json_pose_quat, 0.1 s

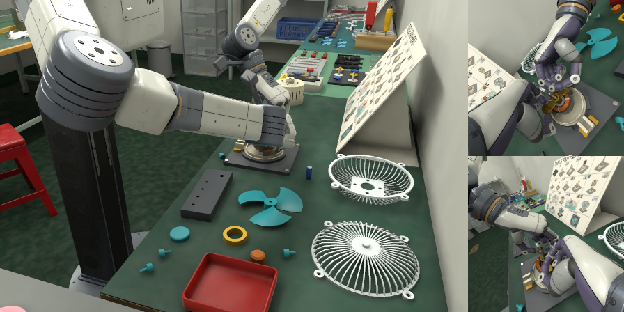R 425 -21 70, -60 51 -62, 64 77 1, 0, tips 20 39 105, 20 50 106, 6 44 71, -10 41 63, -22 39 57. L 433 34 59, -1 0 -100, -95 31 1, 12, tips 18 -28 107, 18 -66 108, 6 -44 74, -10 -40 66, -22 -39 59. Base. Camera 628 -820 459, -28 83 -48, 95 32 0
{"right": {"position": [0.425, -0.021, 0.070], "rotation": [0.408, -0.306, -0.846, -0.154], "gripper": 0.000, "thumb": [0.020, 0.039, 0.105], "index": [0.020, 0.050, 0.106], "middle": [0.006, 0.044, 0.071], "ring": [-0.010, 0.041, 0.063], "little": [-0.022, 0.039, 0.057]}, "left": {"position": [0.433, 0.034, 0.059], "rotation": [0.003, 0.586, -0.810, -0.001], "gripper": 0.012, "thumb": [0.018, -0.028, 0.107], "index": [0.018, -0.066, 0.108], "middle": [0.006, -0.044, 0.074], "ring": [-0.010, -0.040, 0.066], "little": [-0.022, -0.039, 0.059]}, "base": [0.000, 0.000, 0.000]}

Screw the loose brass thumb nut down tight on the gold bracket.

{"right": {"position": [0.424, -0.024, 0.060], "rotation": [0.410, -0.308, -0.845, -0.151], "thumb": [0.018, 0.040, 0.105], "index": [0.019, 0.049, 0.106], "little": [-0.021, 0.040, 0.057]}, "left": {"position": [0.434, 0.033, 0.058], "rotation": [0.002, 0.723, -0.691, -0.002], "thumb": [0.017, -0.028, 0.107], "index": [0.018, -0.065, 0.108], "little": [-0.021, -0.039, 0.059]}}
